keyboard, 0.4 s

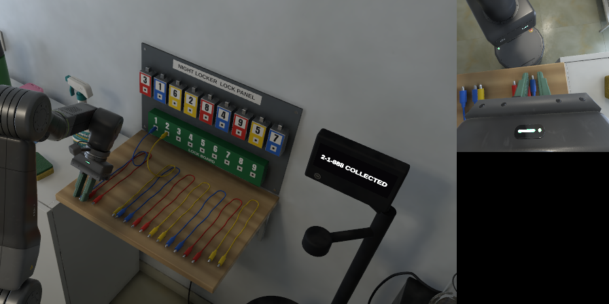R -310 982 903, -29 84 -46, -85 0 53, 18. Base. Camera 1858, 8 65 76, 99 -12 0

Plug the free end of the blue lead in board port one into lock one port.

> d2 f1 w4
